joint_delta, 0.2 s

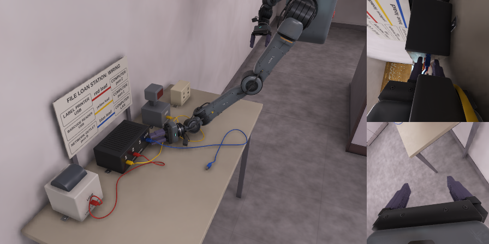R joints 34 92 -60 132 -48 17 -121, 269 -265 1007, -5 62 -78, 92 -27 -27, 94. L joints 19 13 12 32 36 22 -64, 544 639 826, 64 77 -4, -5 -2 -100, 28. Torso joints 509. Base. Camera -46 1593 1708, 34 -74 -58, -91 -41 0

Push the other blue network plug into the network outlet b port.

L440489479600519451496500 B500500500
